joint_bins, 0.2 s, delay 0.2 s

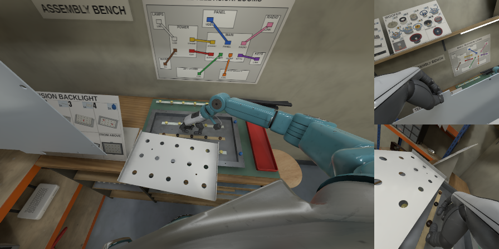R joints 44 41 -57 85 79 -52 -32, 475 -178 48, -8 4 -100, 51 86 -1, 13, tips 17 27 107, 17 67 108, 6 43 75. L joints 101 68 -45 90 109 -92 19, 433 337 568, -1 -42 -91, -93 34 -15, 0, tips 15 -42 124, 20 -52 125, 4 -53 125. Torso joints 390. Base. Head -20 52. Camera 113 -25 620, 58 -21 -79, -34 -94 0

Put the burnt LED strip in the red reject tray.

125 125 127 122 128 132 123 34 128 128 128 128 128 128 128 128 128 128 128 128 128 128 128 128 0 128 128 128 128 128 128 128 128 128 128 128 128 128 128 128
